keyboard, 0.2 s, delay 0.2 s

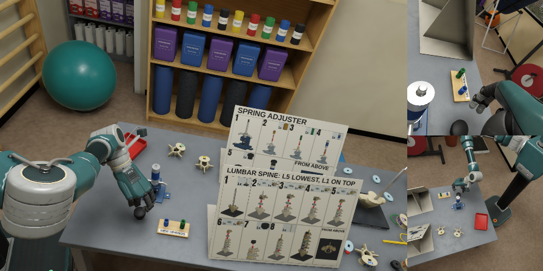R -73 756 499, 4 100 4, 76 0 -65, 44, tips 15 17 124, 24 76 126, 7 76 125, -10 40 62, -22 39 56. Base. Camera 846, 11 67 73, 99 -16 0

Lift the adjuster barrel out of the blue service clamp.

> d3 r32 w19 i3 e8 l4 x1 ring 0 0 1
